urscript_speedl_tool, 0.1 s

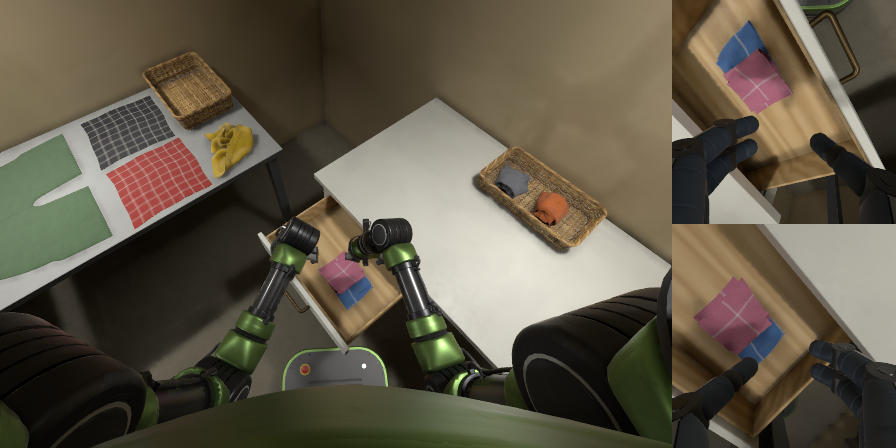R 98 854 332, 18 98 12, 98 -18 0, 46, tips 0 -32 145, 12 31 147, -12 31 146. L -102 854 335, 23 96 16, -97 23 3, 46, tips 0 32 145, 12 -31 147, -12 -31 147. Base. Head -3 62. Camera 1757, 0 88 47, 100 0 0

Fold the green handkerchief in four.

speedl(in_tool([-0.046, -0.031, -0.018, -0.18, 0.17, -0.70]), a=5) # right
rq_move(157) # right
set_thumb([0.000, 0.000, 0.000]) # right
set_index([0.000, 0.000, 0.000]) # right
set_middle([0.000, 0.000, 0.000]) # right
speedl(in_tool([-0.060, 0.035, -0.005, 0.19, -0.10, -0.75]), a=5) # left
rq_move(158) # left
set_thumb([0.000, 0.000, 0.000]) # left
set_index([0.000, 0.000, 0.000]) # left
set_middle([0.000, 0.000, 0.000]) # left
set_base([0.000, 0.000, 0.00])
set_head([0.00, 0.00])
